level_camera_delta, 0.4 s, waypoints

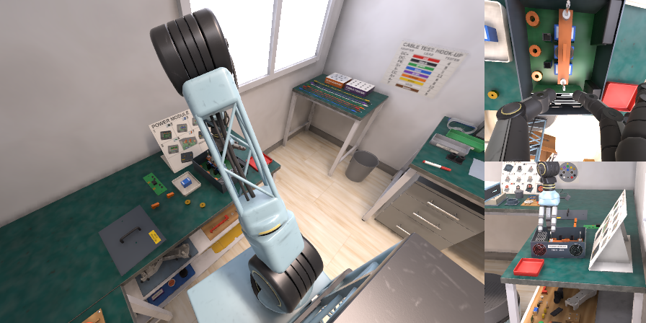R -96 730 706, 5 100 5, 69 -7 72, 31, tips 0 -30 175, 30 125 157, 0 24 178, -30 123 158. Camera 862, 0 73 69, 100 0 0

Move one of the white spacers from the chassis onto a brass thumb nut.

R501525500500500500501t500501500i500500500m500501500r500501499
